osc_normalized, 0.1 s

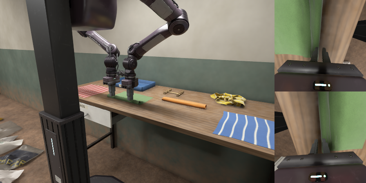R 289 -72 886, 0 0 -100, 100 0 0, 14. L 289 74 885, 0 0 -100, -100 0 0, 13. Base. Camera -459 -627 1202, 80 54 -28, 56 -83 0

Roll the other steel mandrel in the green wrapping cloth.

[-0.001, 0.004, -0.010, 0.000, 0.000, 0.000, 0.74, 0.000, 0.000, 0.000, 0.000, 0.000, 0.000, 0.76, 0.000, 0.000, 0.000]
